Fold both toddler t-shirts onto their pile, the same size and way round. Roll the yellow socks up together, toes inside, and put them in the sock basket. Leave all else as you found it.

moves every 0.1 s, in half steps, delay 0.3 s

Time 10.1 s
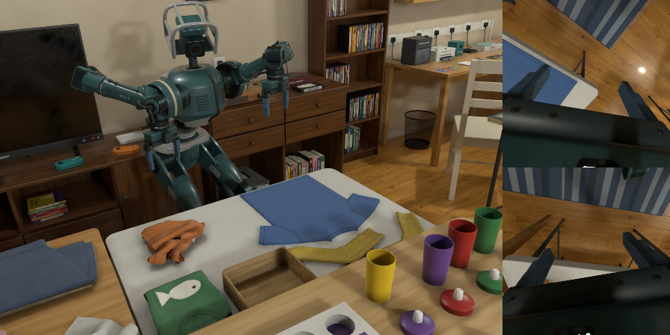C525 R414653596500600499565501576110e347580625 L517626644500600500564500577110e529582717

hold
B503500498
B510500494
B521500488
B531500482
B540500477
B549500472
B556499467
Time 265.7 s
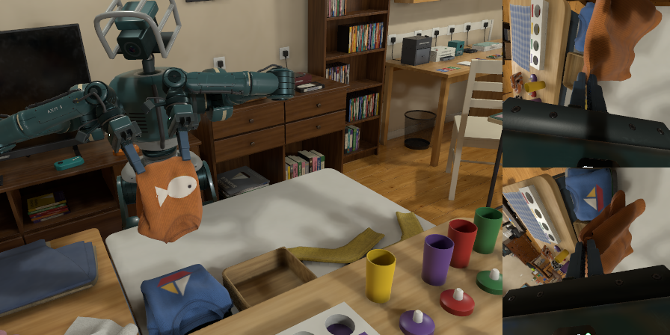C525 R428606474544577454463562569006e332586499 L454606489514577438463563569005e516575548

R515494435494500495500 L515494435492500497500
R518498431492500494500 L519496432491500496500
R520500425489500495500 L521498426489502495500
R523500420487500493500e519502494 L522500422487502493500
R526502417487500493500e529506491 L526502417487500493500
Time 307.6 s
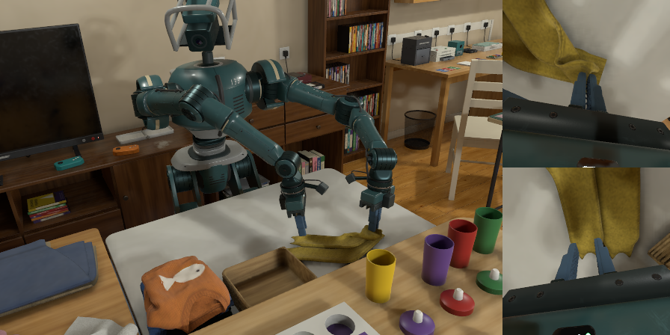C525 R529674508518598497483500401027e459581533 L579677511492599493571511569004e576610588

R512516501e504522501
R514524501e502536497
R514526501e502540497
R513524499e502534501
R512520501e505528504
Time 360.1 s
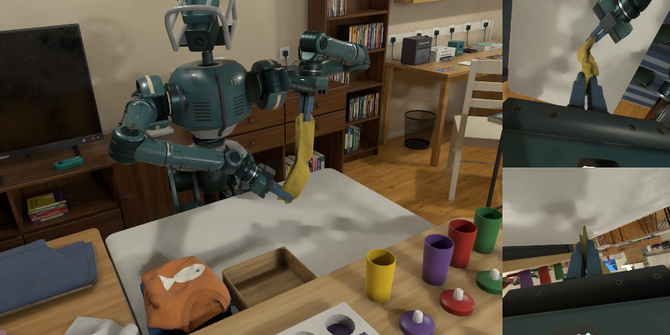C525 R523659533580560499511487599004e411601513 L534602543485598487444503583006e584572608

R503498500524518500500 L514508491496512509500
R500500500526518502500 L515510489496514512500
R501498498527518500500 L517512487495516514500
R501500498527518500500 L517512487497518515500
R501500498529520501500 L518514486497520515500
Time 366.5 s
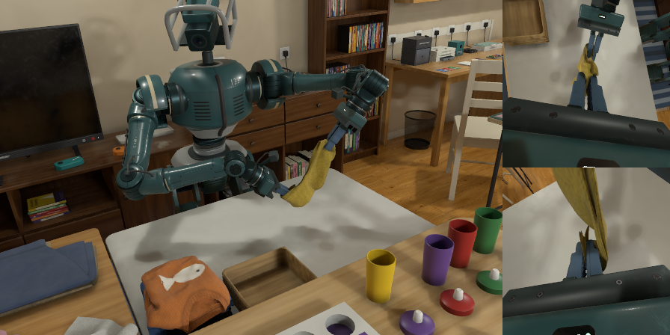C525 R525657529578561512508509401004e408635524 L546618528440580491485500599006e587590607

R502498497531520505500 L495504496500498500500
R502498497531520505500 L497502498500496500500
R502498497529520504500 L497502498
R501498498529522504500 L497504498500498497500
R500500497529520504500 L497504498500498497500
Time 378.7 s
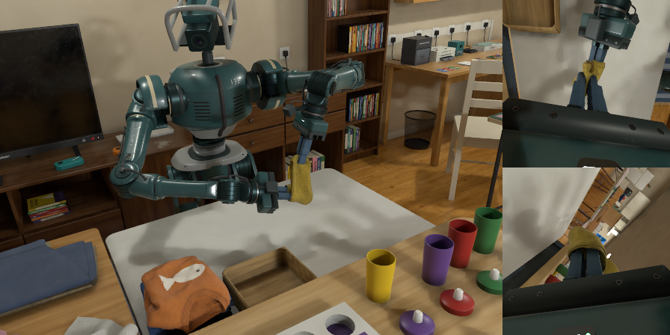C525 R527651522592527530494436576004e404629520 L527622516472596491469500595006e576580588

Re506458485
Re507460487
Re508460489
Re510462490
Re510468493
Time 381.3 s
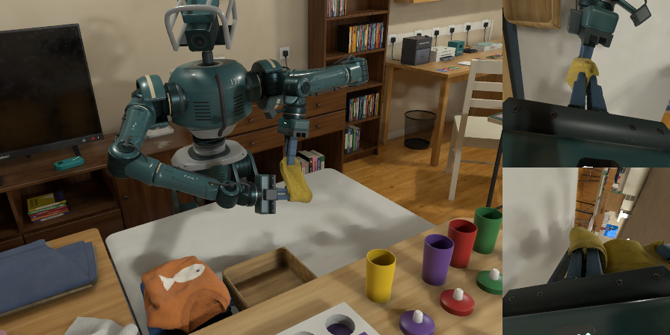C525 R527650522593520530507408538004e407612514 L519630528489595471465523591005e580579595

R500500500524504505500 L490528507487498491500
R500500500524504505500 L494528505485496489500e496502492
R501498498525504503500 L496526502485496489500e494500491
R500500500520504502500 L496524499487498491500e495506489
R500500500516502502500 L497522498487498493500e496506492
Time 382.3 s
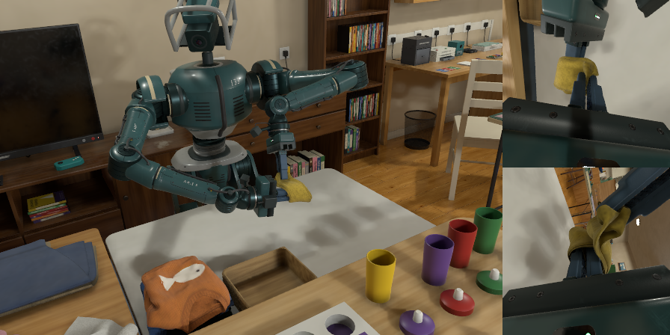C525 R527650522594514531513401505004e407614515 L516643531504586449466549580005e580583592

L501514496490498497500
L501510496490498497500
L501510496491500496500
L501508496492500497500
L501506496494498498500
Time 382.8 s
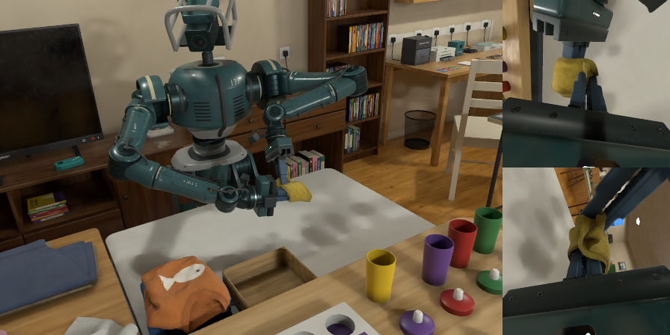C525 R527650522594514530513401505004e407614515 L516647530508580440466559574005e579587591

hold
L500504500498500499500
hold
hold
hold
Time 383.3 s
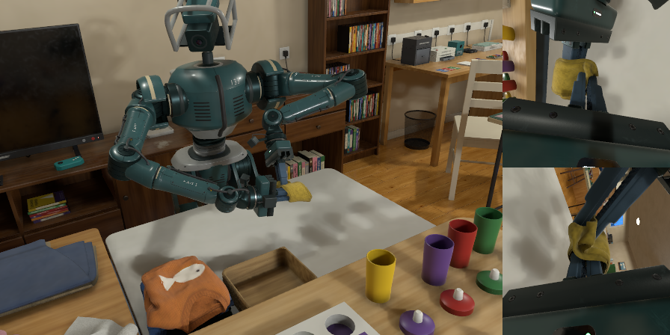C525 R527650522594514530513401505004e407614515 L516649529510576436467564570005e579588590

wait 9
L498502503500500500510
L498506506500500500521
L497508508
L497508508
L496504505
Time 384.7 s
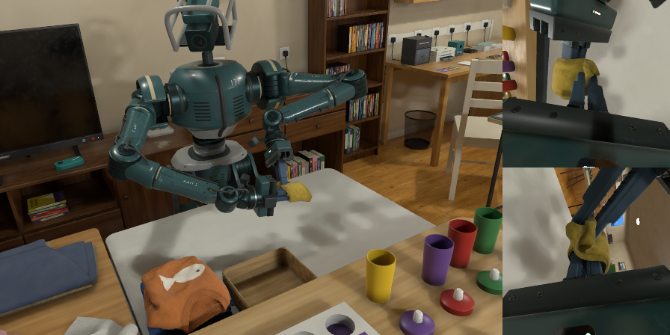C525 R527650522594514530513401505004e407614515 L516649529510576435467564570016e579589590

hold
L500500500
hold
hold
L499498504502500501500
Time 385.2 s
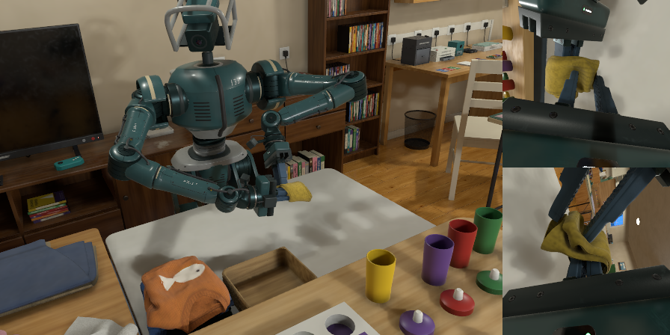C525 R527650522594514530513401505004e407614515 L515650531510576435467564570026e579590590

L499496509
L497494510503500500500
L499490512504502501500
L500486510506502502500
L504482508509502504508
L508472506516502505500e510468520
L514464505523502506515e510462524
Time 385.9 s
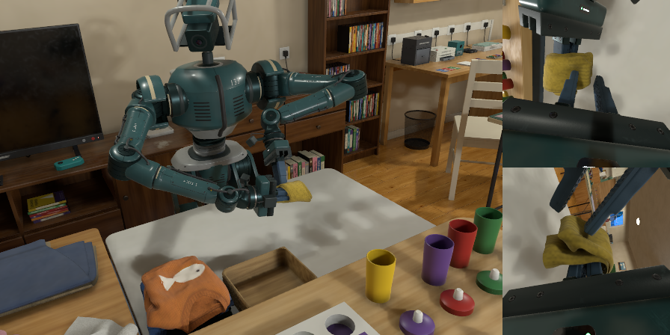C525 R527650522594514530513401505004e407614515 L515648533509578438467561572026e579588591

L514460505526504509500e508466526
L516462502526504509511e505468524
L517464493526504509500e502476514
L522468484527504510514
L524476478527504510500
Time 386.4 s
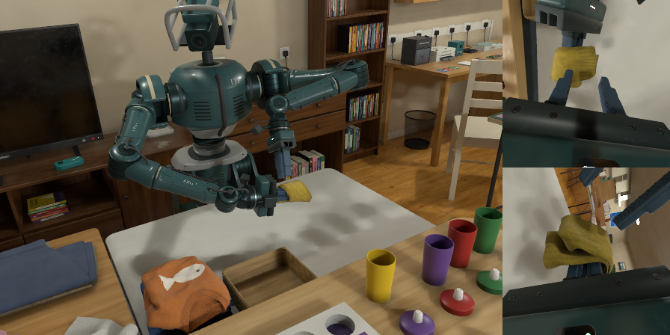C525 R527650522594514530513401505004e407614515 L518640535503588452466546582047e582579597

L522482474527504510512
L519492474526504509500
L515498476524504508508
L512502479523502506500
L511504481518502506504
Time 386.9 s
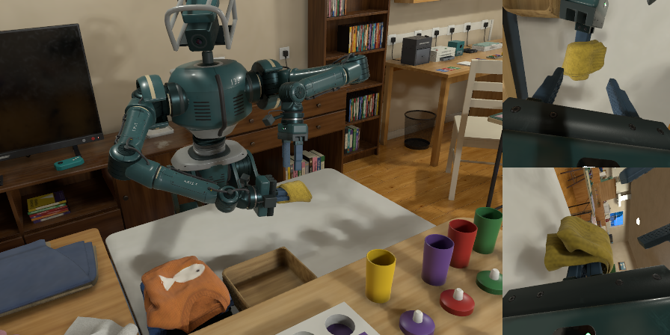C525 R527650522594514530513401505004e407614515 L524633529492597478467518593074e580578595

L509506484514502505500
L507506487512502504500
L505504494
hold
L500500500500500500500
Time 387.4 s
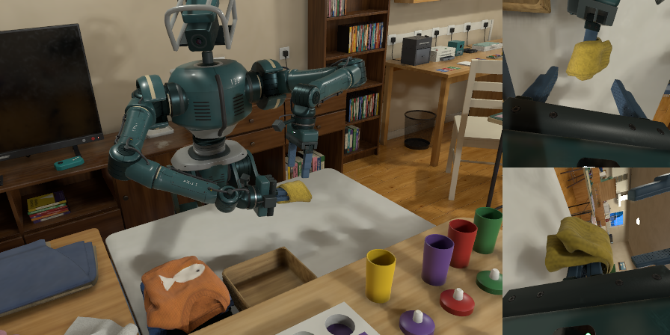C525 R527650522594514530513401505004e407614515 L526634524487599494468502595086e577580589

hold
hold
hold
R500500500500500500510 L501510498
R500500500500500500506 L501520498
L500530497
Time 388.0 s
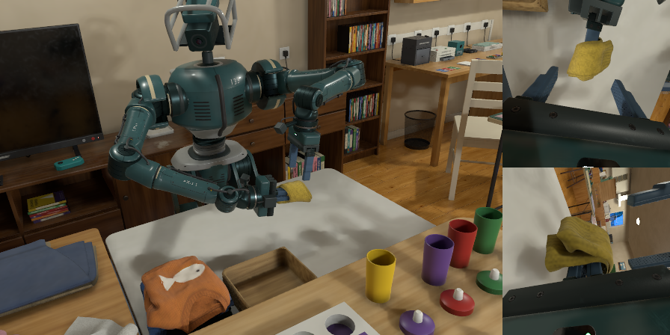C525 R527650522594514530513401505004e407614515 L527634524486599496469500595086e576580588

L498534499
L497536498501500498500
L498538496
L496540495
L497538498
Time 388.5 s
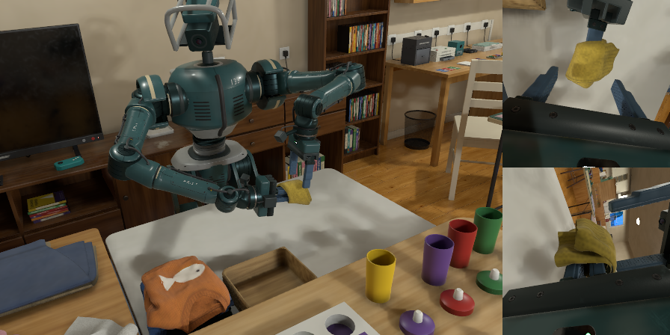C525 R527650522594514530513401505010e407614515 L527642523487599496469500595086e576583587

L497536498
L495530496e496504495
L497526498e496504495
L497518498
L498510499
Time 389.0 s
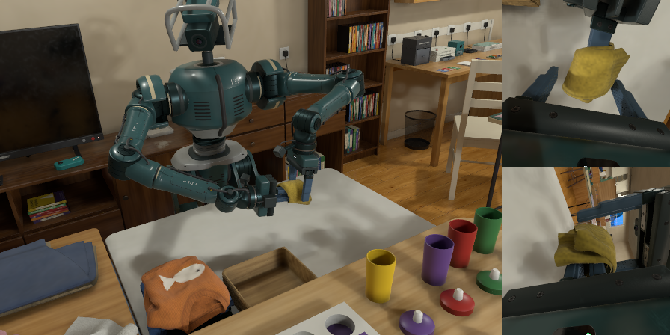C525 R527650522594514530513401505010e407614515 L525652522487599496469500595086e575587585

hold
hold
L500500500500500500486
hold
hold
hold
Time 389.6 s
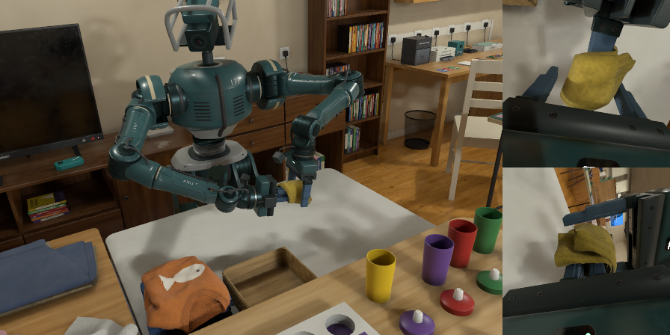C525 R527650522594514530513401505010e407614515 L525654522487599496469500595085e575588585

L500500500500500500487
hold
hold
hold
L500500500500500500490
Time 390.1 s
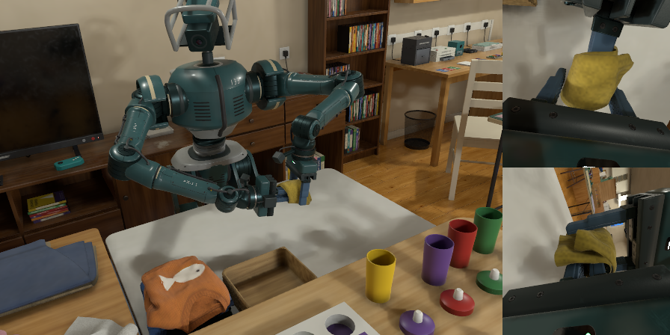C525 R527650522594514530513401505010e407614515 L525654522487599496469500595059e575588585

L500500500500500500490
L500500500500500500495
hold
hold
hold
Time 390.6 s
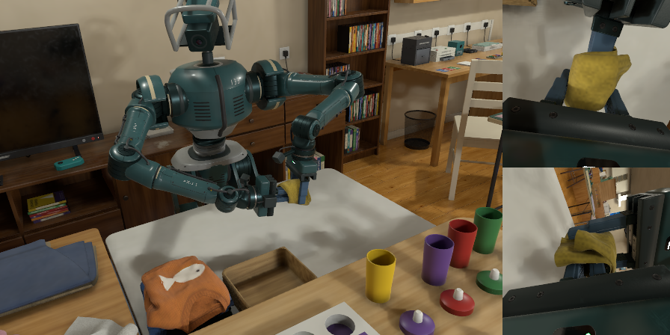C525 R527650522594514530513401505010e407614515 L525654522487599496469500595045e575588585

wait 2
L500500500500500500496
R498500499
R496500499
R494500498
R493500500
R493498500
R494498498
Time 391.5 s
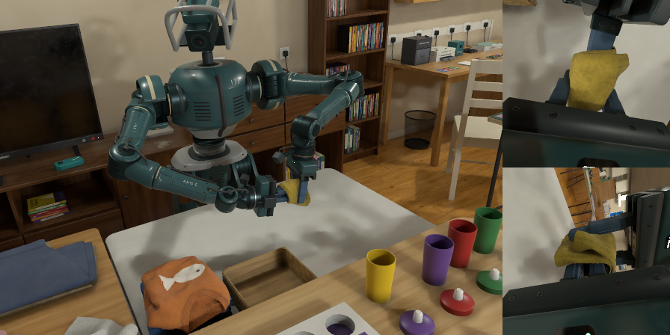C525 R527650521594514530513401505010e406614515 L525654522487599496469500595042e575588585

R494498498
R494500498
hold
hold
R500500500
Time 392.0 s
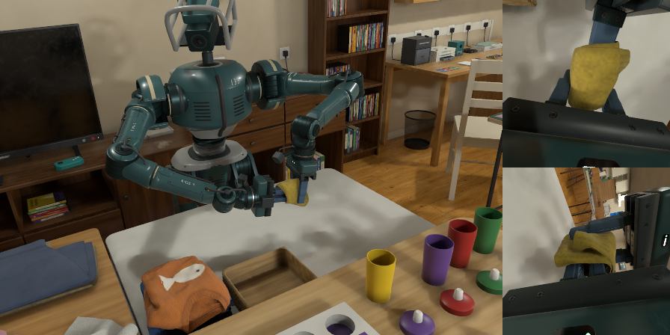C525 R525649521594514530513401505010e405613515 L525654522487599496469500595042e575588585

hold
R498500499
R494500498 L500500500500500500494
R492498497
R494498498 L499500502
hold
L502500501
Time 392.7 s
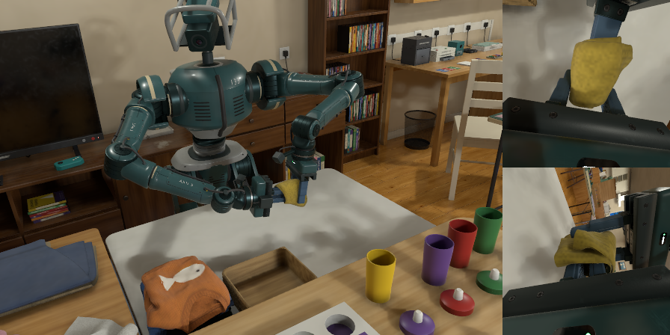C525 R524649520594514530513401505010e404613515 L525654522487599496469500595036e575588585

R498500499 L502500501500500500490
L500500500500500500490
hold
hold
L502500501500498500490
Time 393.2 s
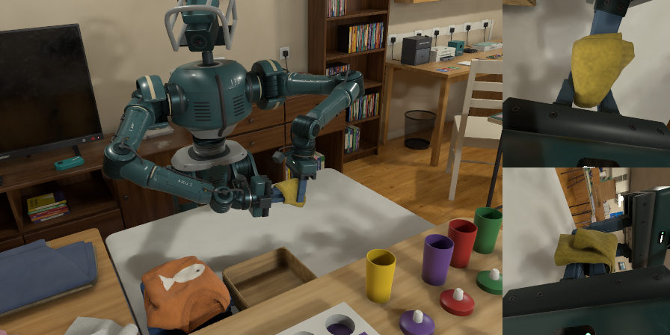C525 R524649520594514531513401505010e403613515 L525654522487599496469499595030e575588585

hold
hold
hold
L501500498
hold
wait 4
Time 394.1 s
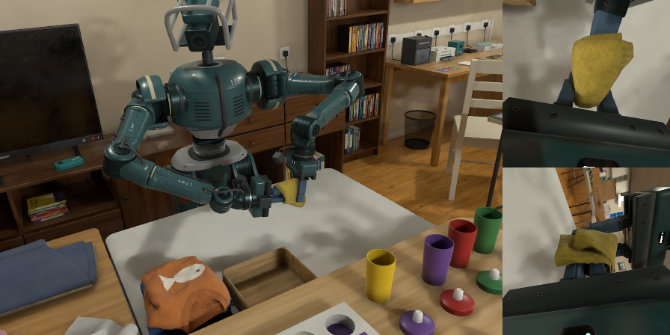C525 R524649520594514531513401505010e404613515 L525654522487599497469499595028e575588585

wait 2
L502500501498500499507
hold
R497498498 L500500500500500500507
R494498498
hold
R494500498
R492500497
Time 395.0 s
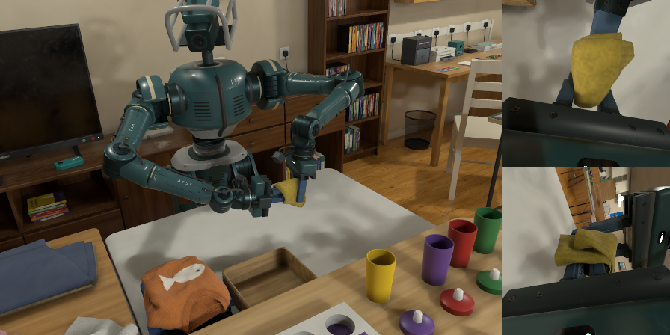C525 R523649520594514531513401505010e403613515 L525654522487599496469499595030e575588585

R492498497
R492498497
R492498497
R492498497 L503500500500500500507
L500500500500500500507
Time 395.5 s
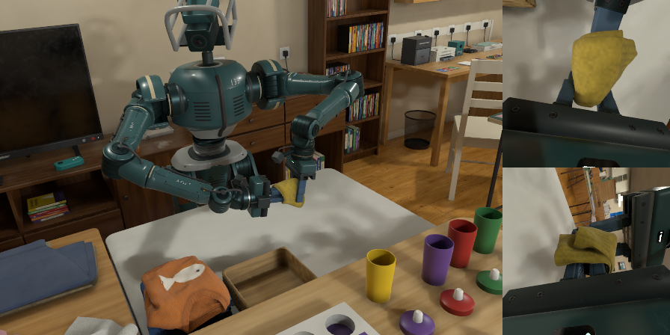C525 R522649520594514530513401505010e402612515 L525654522487599496469499595028e575588585

R497500498 L499500502500500500507
R498500499 L499500502500500500507
L500500500500500500507
L500500500500500500507
L500500500500500500507
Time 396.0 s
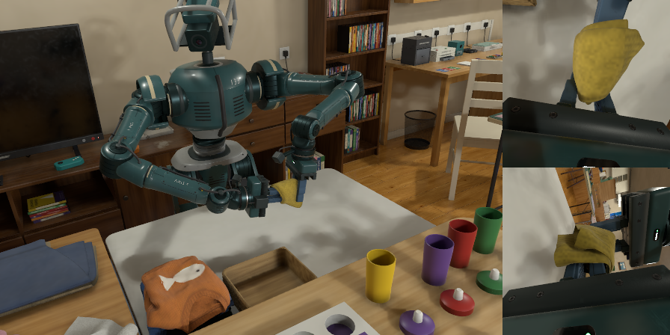C525 R521649520594514531513401505010e401612515 L525654522487599496469500595021e575588585

L500500500500500500507
L500500500500500500507
L499500502500500500507
L499500502500500500507
hold
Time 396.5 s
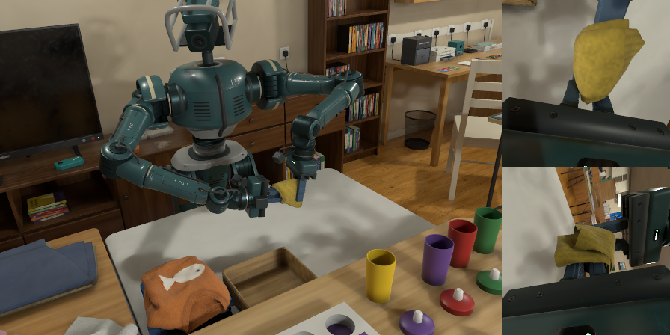C525 R521649520594514531513401505010e401612515 L525654522487599496468500595017e575588585

L500500500500500500507
hold
L500500500500500500507
hold
L500500500500500500507
hold
L499500502500500500507
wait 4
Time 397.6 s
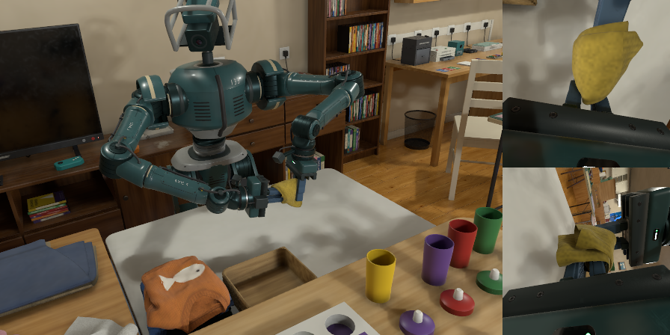C525 R521649520594514531513401505010e401612515 L525654522487599496468500595014e575588585

L500500500500500500492
L500500497
L500500497
L500500497
hold
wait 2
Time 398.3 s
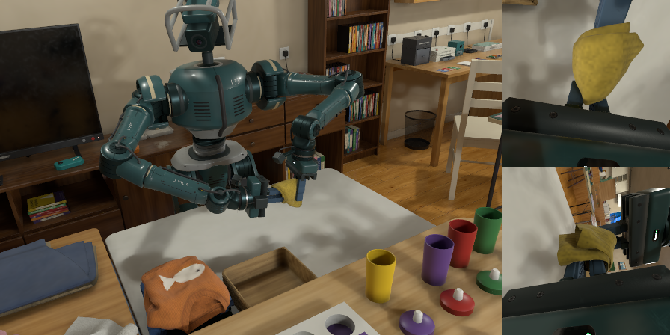C525 R521649519594514530513401505010e401612515 L525654522487599496468499595010e575588585

L500500500
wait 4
R497500500
R496500499
R494500498
R494498498
R492498497
R494500495
R492500497
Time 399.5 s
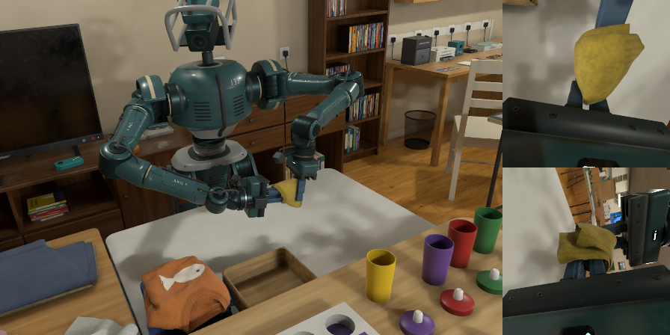C525 R520649519594514531513401505010e400612515 L525654522487599496468500595010e575588585

R492500497
R492498497
hold
hold
hold
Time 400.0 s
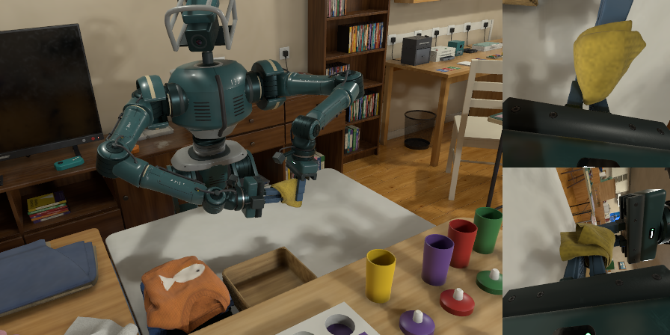C525 R518648519594514530513401505010e399611515 L525654522487599496468500595010e575588585

R496500499
R491500499
R490498497
R490498497
R488498496
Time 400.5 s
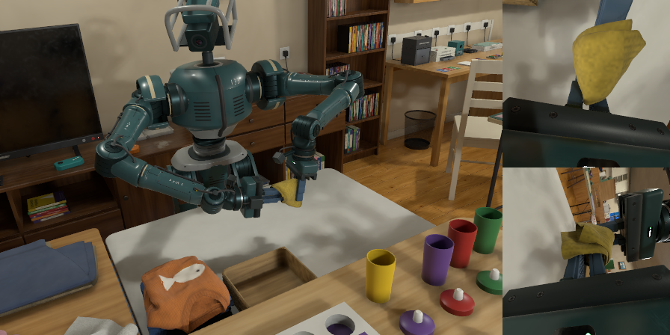C525 R517648518594514530513401505010e398611515 L525654522487599496468500595010e575588585

R486498495
R486498495
R486498495
R485498494
R482498494
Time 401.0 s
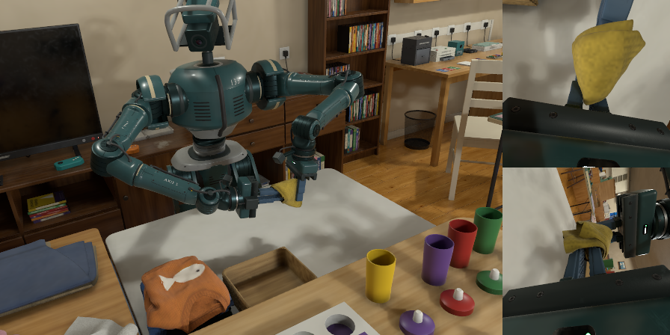C525 R513648517594514530513401505010e395610515 L525654522487599496468500595010e575588585

R480496493
R480496493
R479496492
R479498492
R480498493
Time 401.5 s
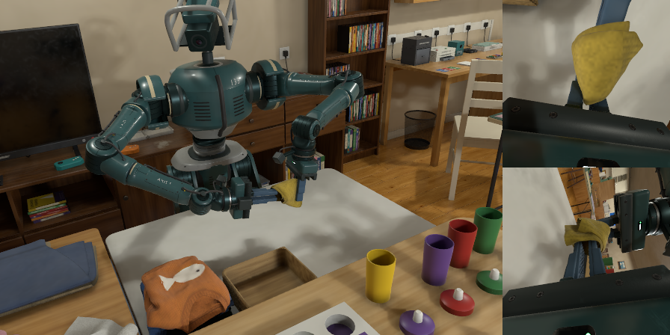C525 R509647516594514530513401505010e391608515 L525654522487599496468500595010e575588585

R484498495
R490498497
hold
hold
hold
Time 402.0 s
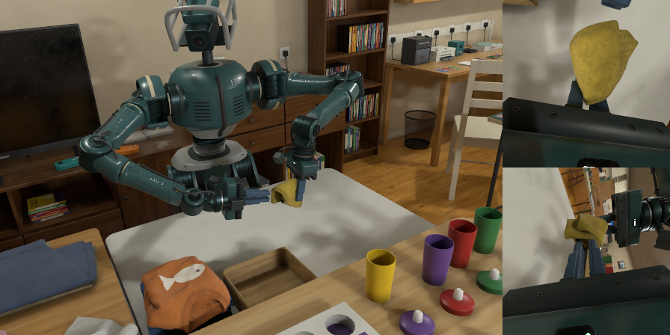C525 R504646514594514530513401505010e387607516 L525654522487599496468500595010e575588585

hold
hold
hold
hold
hold
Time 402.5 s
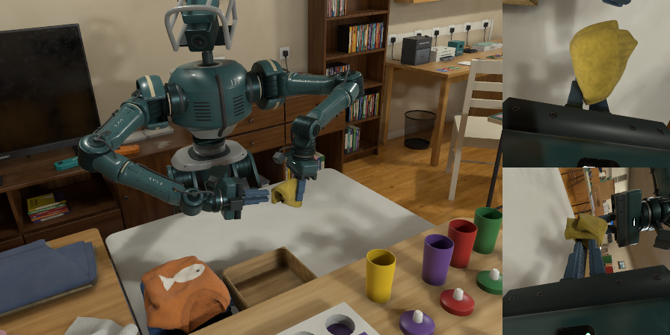C525 R504646514594514530513401505010e387607516 L525654522487599496468500595010e575588585

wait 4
B500498500
B501492500
B502485500
B503479500
B503473500
B503469500
B503467501
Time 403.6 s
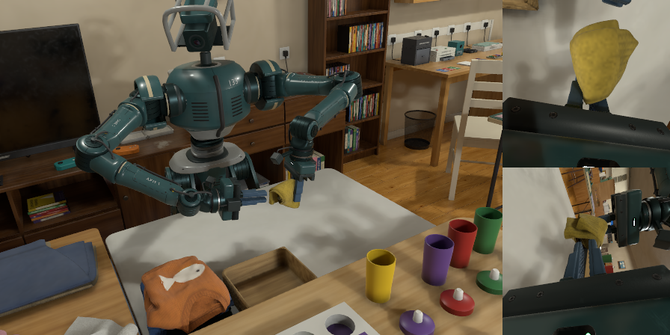C525 R499646511594514530513401505010e382607513 L520654519487599496468500595010e570588582

B504467501
B504467500
B504469500
B503472500
R502500501 B502478500
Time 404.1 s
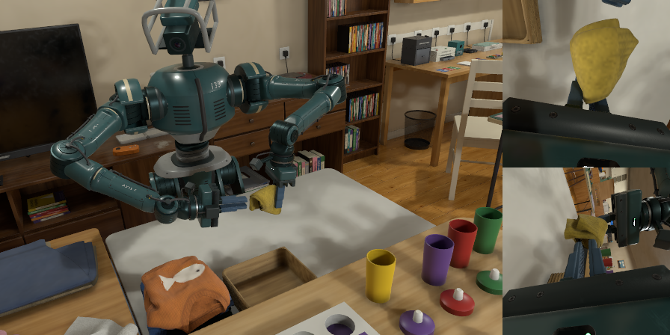C525 R484646503594514531513401505010e367607505 L505654511487599496468500595010e555588574

B502484500
B501491500
hold
hold
hold
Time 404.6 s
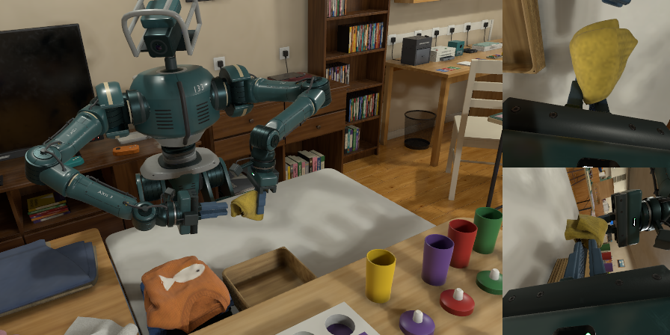C525 R474646498594514531513401505010e357607500 L495654505488599496468500595010e545588569

hold
hold
hold
hold
R497500500 L501498496
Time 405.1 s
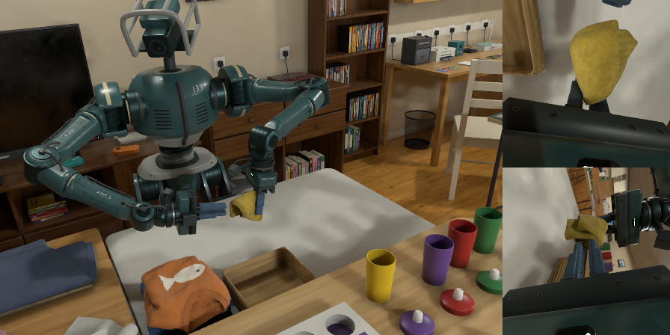C525 R474646498594514531513401505010e357607500 L495654505487599496468500595010e545588569

R494498501 L503496490498498499500
R490498503 L505494484497498498500
R488498503500500500506 L507494480494498498500
R485496504 L508494476494498498500
R484496505 L508492471494496498500
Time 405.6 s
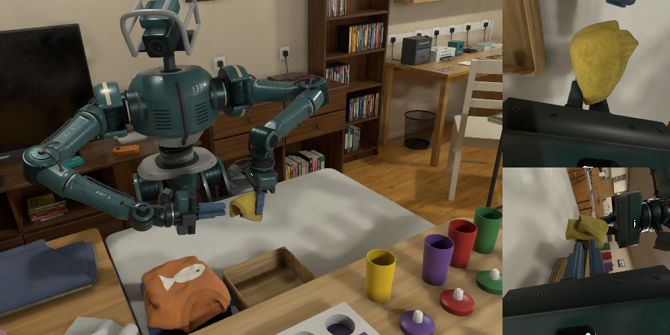C525 R473646498594514531513401505010e356607500 L496654503488599495467501594010e544588568

R483496507 L509492467492496497500
R481494506500500500506 L511492464492496497500
R480492508 L511494461492496497500
R477492511500500500504 L512496457492496497500
R475492511 L514498453491496496500
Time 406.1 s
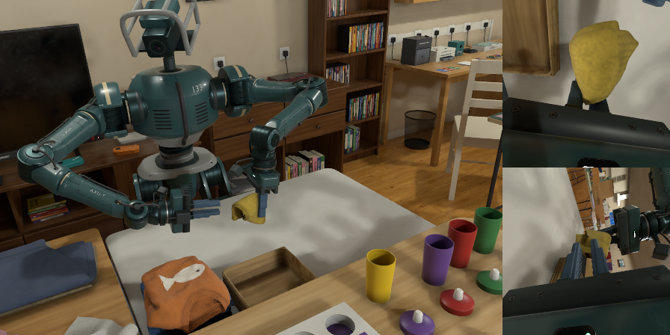C525 R469645500594514530513401505020e351606502 L498652496490599489465507593010e542587566

R475490511500500500506 L514498451489496495500
R475490514 L516500445489494495500
R474488516500498500505 L517502439490494493500
R474486516 L517504433490494493500
R474484516500500500505 L517504433487492493500
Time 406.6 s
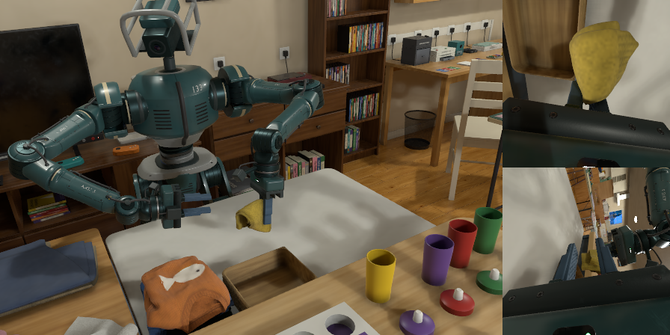C525 R463643502594514530513401505032e345603504 L501651484494598482462515591010e537588560

R473484517 L516506437487492493500
R474486518500500500505 L515506442487494493500
R477488515 L512510452489496495500
R479488515500500500505 L510512463489494495500
R482490514 L508516471492496494500
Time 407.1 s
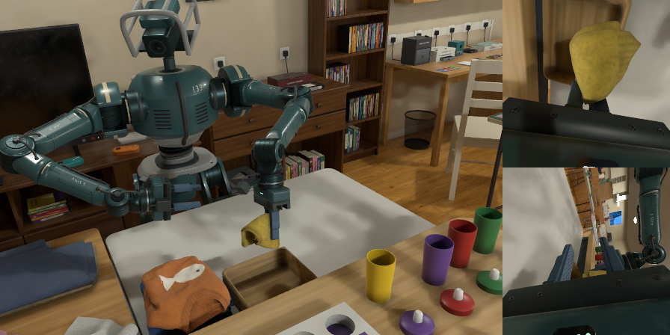C525 R456639507594514530513401505046e337600508 L506652467501596473458525587010e527591552

R482492514500498500504 L506522477494498495500
R485494511 L504528481495498496500
R487494511 L505530486495498496500
R490494510 L503530490495498496500
R491496509500500500504 L503528492495498496500
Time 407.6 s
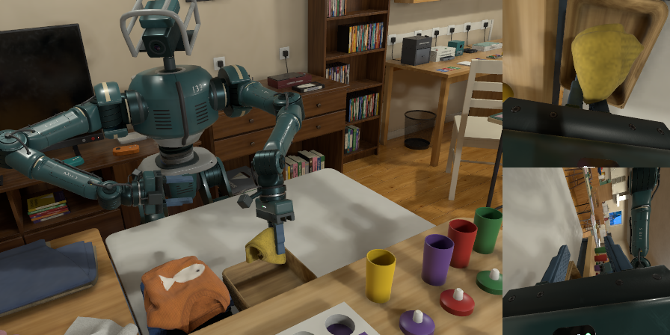C525 R450636511594514531513401505056e332598512 L508658457507594466456534583010e522595549

R494498505 L502522494
R495498504 L502516497498498499500
R498498503 L501508498498498499500
hold
hold
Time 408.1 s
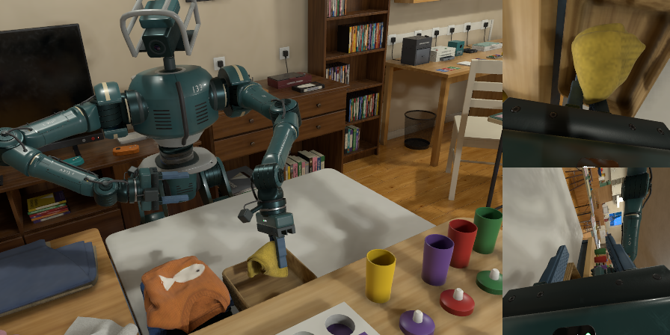C525 R448635513594514531513401505060e329598513 L509665456509593463456537582010e520599548

hold
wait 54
L501504498
L502508497
L501510496
L501510496498500499500
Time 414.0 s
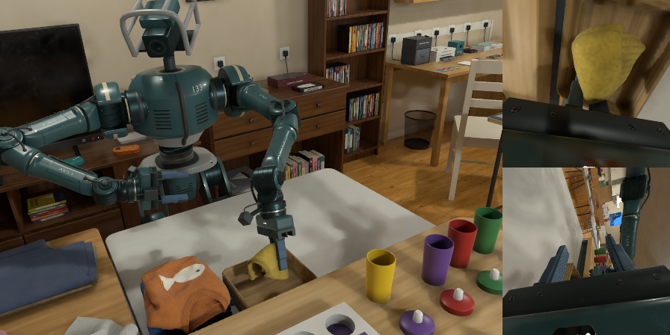C525 R448635513594514531513401505060e329598514 L509665455510592463456537582010e520599548

L504510495
L504512495
L502512497497500500500
L501510496
L502510497
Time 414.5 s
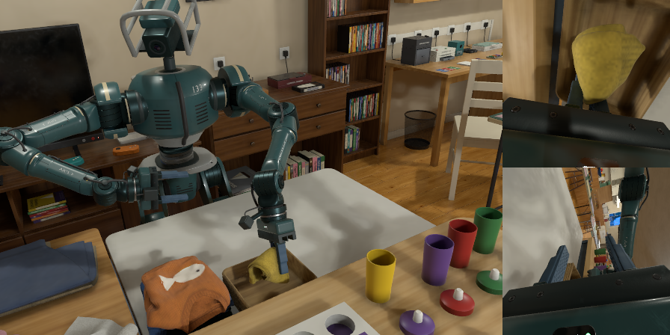C525 R448635513594514531513401505060e329598514 L510667454510592463456538581010e518601547

L501510498
L501510498498500499500
L501512498
L501512498
L500512500498500499500
